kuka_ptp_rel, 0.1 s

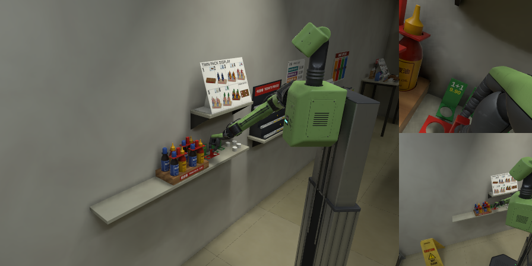R joints -36 68 87 -28 109, 367 -602 82, 28 -2 -96, 60 -77 19, 2, tips 15 34 124, 16 59 125, 7 44 66, -10 41 58. Torso joints 822. Base. Camera 559 1091 844, -6 -93 -36, -100 6 2

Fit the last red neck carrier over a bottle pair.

PTP_REL {A1 -2.54, A2 2.68, A3 5.61, A4 -6.36, A5 4.03}
GRIP(0.1)
SET_thumb({thumb_x 0.0, thumb_y 0.9, thumb_z -0.1})
SET_middle({middle_x 0.0, middle_y 1.0, middle_z 0.0})
